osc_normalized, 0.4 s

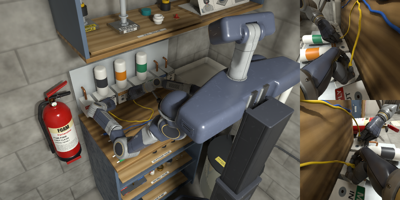R 690 37 72, 73 3 -68, -4 100 0, 1, tips 18 34 106, 19 55 107, 6 45 62, -10 43 56, -22 42 51. L 681 219 72, 73 -2 -69, 2 100 0, 3, tips 19 -34 106, 18 -57 108, 6 -46 62, -10 -44 56, -22 -42 51. Base. Camera -330 622 1040, 62 -45 -65, -58 -82 1

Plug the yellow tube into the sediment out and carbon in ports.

[0.000, 0.000, 0.000, 0.000, 0.000, 0.000, 1.00, 0.001, 0.006, -0.001, 0.000, 0.002, 0.006, 0.000, 0.000, 0.000, 0.000, 0.000, 0.000, 0.000, 0.000, 0.000, 0.000, 0.000, 0.000, 0.000, 0.000, 0.000, 1.00, 0.000, 0.000, 0.000, 0.000, 0.000, 0.000, 0.000, 0.000, 0.000, 0.000, 0.000, 0.000, 0.000, 0.000, 0.000, 0.000, 0.000, 0.000]
